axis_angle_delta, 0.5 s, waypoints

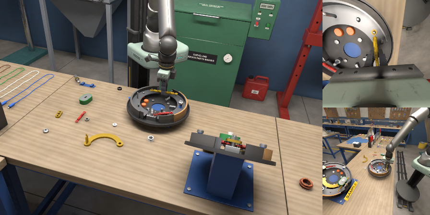R 439 -222 875, 0 0 -100, -62 78 0, 15. Base. Camera 1275 -892 1507, -65 51 -56, 58 81 7

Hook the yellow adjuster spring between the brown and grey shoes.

position: 2.3 1.9 2.5; gripper: 0.0
base: 0.0 0.0 0.0
